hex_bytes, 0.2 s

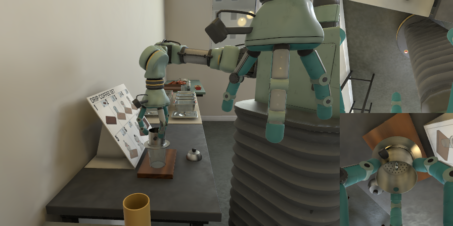R -51 241 686, 0 100 0, -43 0 90, 52, tips 0 -34 146, 30 17 146, -30 17 146. L 149 80 298, 0 100 0, -59 0 81, 142, tips 0 82 147, 71 -41 147, -71 -41 147. Base. Camera 386, -1 25 97, 100 2 0

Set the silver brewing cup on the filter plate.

8077F87F1800800800BCD8007B981A85A8278267B483881F800800800800800800000800800800800800800800800800800800800
